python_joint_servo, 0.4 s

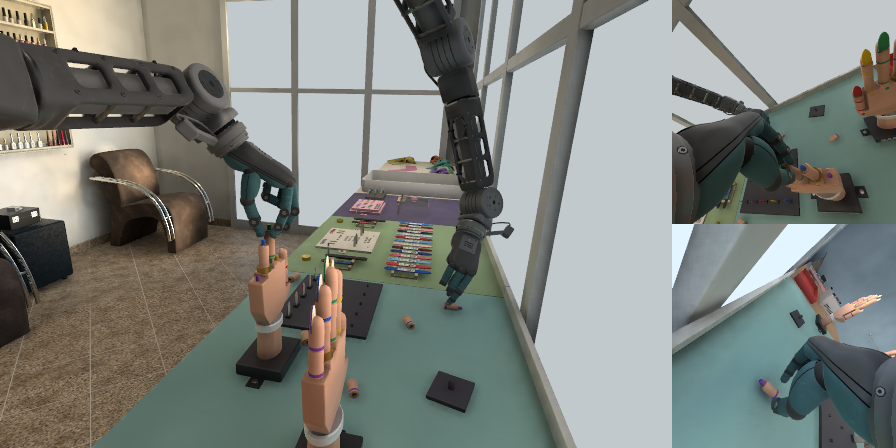R joints 6 59 -118 61 26 42 -57, -77 -438 34, 26 16 -95, -54 84 0, 14, tips 15 27 124, 15 68 125, 6 44 74, -10 40 66. L joints -26 25 -60 124 21 -70 -66, 17 -36 240, 4 -2 -100, 54 84 1, 8, tips 15 -32 124, 23 -52 125, 6 -58 126, -10 -43 55. Torso joints 676. Camera -503 283 425, 72 -63 -28, -66 -75 2
right.servo_j([0.105, 1.034, -2.066, 1.068, 0.449, 0.732, -0.993])
right.gripper.move(0.014)
right.move_thumb(0.015, 0.027, 0.124)
right.move_index(0.015, 0.068, 0.125)
right.move_middle(0.006, 0.044, 0.074)
right.move_ring(-0.010, 0.040, 0.066)
left.servo_j([-0.451, 0.442, -1.048, 2.161, 0.366, -1.230, -1.155])
left.gripper.move(0.008)
left.move_thumb(0.015, -0.032, 0.124)
left.move_index(0.023, -0.052, 0.125)
left.move_middle(0.006, -0.058, 0.126)
left.move_ring(-0.010, -0.043, 0.055)
torso.move(0.676)

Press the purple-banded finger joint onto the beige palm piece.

right.servo_j([0.077, 0.961, -2.056, 0.956, 0.455, 0.767, -0.968])
right.gripper.move(0.008)
right.move_thumb(0.015, 0.031, 0.124)
right.move_index(0.015, 0.064, 0.125)
left.servo_j([-0.477, 0.478, -1.067, 2.172, 0.308, -1.142, -1.173])
left.gripper.move(0.000)
left.move_thumb(0.014, -0.044, 0.121)
left.move_index(0.023, -0.050, 0.123)
left.move_middle(0.006, -0.048, 0.122)
